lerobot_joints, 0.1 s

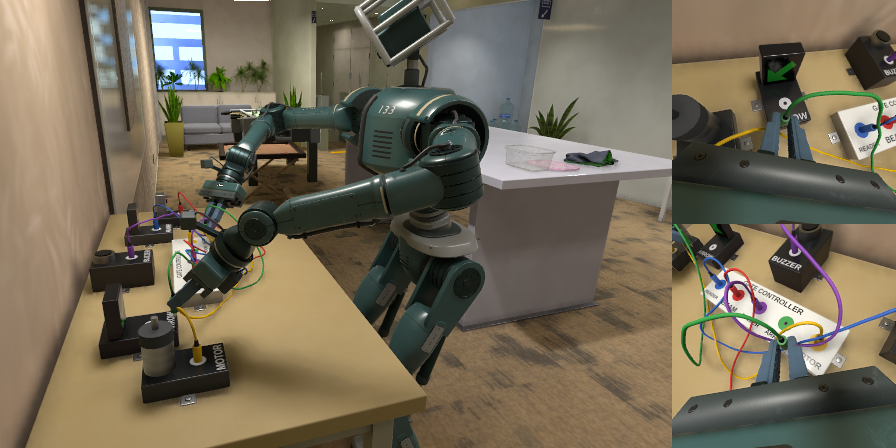R joints 87 44 -104 105 -117 33 30, 538 -79 80, 49 51 -71, 72 -70 -2, 12. L joints 86 61 -102 87 -93 29 2, 619 317 84, 65 -30 -70, -43 -90 0, 12. Torso joints 401. Base. Camera 606 1064 460, -32 -89 -32, -94 33 2
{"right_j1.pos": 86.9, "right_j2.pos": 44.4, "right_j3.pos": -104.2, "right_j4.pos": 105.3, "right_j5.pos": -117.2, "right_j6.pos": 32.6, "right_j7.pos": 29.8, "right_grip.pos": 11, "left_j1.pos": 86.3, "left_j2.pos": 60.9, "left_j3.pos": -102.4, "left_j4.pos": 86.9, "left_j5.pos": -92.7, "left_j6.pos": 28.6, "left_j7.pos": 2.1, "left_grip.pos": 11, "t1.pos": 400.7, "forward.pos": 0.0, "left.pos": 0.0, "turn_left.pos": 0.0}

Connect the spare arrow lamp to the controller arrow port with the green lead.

{"right_j1.pos": 86.3, "right_j2.pos": 41.8, "right_j3.pos": -103.8, "right_j4.pos": 102.3, "right_j5.pos": -117.2, "right_j6.pos": 32.3, "right_j7.pos": 29.6, "right_grip.pos": 0, "left_j1.pos": 85.9, "left_j2.pos": 58.1, "left_j3.pos": -102.4, "left_j4.pos": 83.8, "left_j5.pos": -91.6, "left_j6.pos": 28.4, "left_j7.pos": 1.4, "left_grip.pos": 0, "t1.pos": 402.9, "forward.pos": 0.0, "left.pos": 0.0, "turn_left.pos": 0.0}
